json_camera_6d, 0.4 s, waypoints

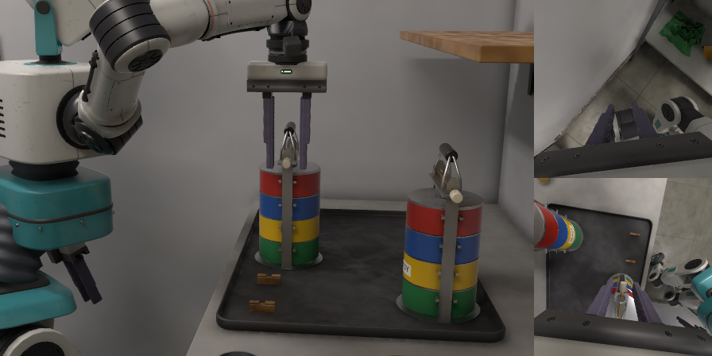R 33 -29 1113, 0 97 24, -100 -2 9, 44. L -438 296 1644, 36 90 27, 64 -2 -77, 40. Base. Camera 1265, 0 -97 -24
{"right": {"position": [0.033, -0.029, 1.113], "rotation": [-0.098, 0.236, -0.967, -0.995, -0.024, 0.095], "gripper": 0.044}, "left": {"position": [-0.438, 0.296, 1.644], "rotation": [0.683, -0.444, 0.580, 0.638, -0.024, -0.770], "gripper": 0.040}, "base": [0.000, 0.000, 0.000]}

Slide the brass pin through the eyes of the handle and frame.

{"right": {"position": [0.030, -0.062, 1.072], "rotation": [-0.098, 0.236, -0.967, -0.995, -0.023, 0.095], "gripper": 0.044}, "left": {"position": [-0.438, 0.296, 1.644], "rotation": [0.683, -0.444, 0.580, 0.638, -0.025, -0.770], "gripper": 0.040}, "base": [0.000, 0.000, 0.000]}
